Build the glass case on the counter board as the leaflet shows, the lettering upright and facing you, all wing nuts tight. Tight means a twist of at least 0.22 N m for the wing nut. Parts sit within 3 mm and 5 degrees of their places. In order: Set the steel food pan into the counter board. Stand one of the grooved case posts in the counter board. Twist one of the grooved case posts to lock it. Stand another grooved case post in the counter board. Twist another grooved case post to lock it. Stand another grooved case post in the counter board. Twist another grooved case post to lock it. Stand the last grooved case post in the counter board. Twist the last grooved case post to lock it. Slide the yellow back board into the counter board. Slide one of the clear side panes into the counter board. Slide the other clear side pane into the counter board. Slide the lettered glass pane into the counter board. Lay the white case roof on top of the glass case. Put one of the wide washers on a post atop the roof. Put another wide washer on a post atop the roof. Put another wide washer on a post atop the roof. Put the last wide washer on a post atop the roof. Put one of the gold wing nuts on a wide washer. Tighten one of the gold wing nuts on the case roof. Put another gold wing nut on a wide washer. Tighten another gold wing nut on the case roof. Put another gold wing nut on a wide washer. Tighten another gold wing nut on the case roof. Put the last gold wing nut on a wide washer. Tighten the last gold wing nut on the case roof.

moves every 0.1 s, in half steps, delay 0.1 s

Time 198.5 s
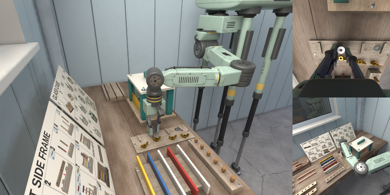C527 R509619412499600500594500535021e599559425

R500388523
R501386525e497442502
R501386525e490438503
R501390525e493424508
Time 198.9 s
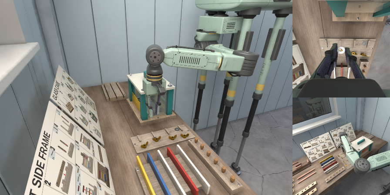C527 R509596417499600500594501535021e599547425

R502396531e496414514
R501404541e497426515
R503428556e497452511
R503450572e496466509
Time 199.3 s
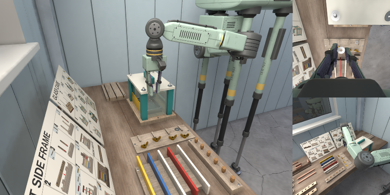C527 R509574423499600500594501535021e598531427

R503472589
R503486600
R503494609e489484504
R505500613e485478506
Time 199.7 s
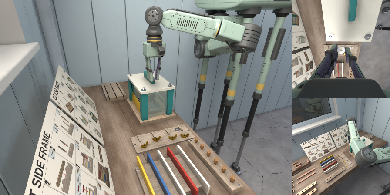C527 R510567441499600499594501535021e597526429

R506502617e476478507
R504502618e462492502
R504500614
R504502614
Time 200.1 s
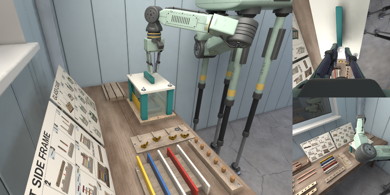C527 R510567465500600499594501535021e592522430

R504502606
R502506603
R502518610
R504530614e409512511
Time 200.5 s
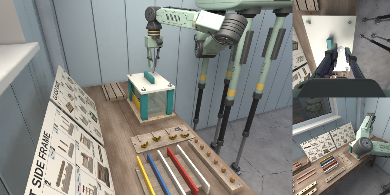C527 R511567485500600499594500535021e581518432

R504538583e423532503
R502538543
R501526513
hold
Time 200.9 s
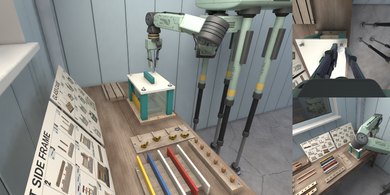C527 R512574505500600500594500535021e566521433

hold
hold
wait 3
R500506500
R500512500
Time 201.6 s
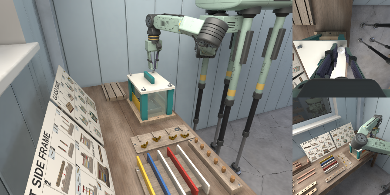C527 R512576505500600500594500535021e566522433

R500512500
R500510500
R500508500
R500506500
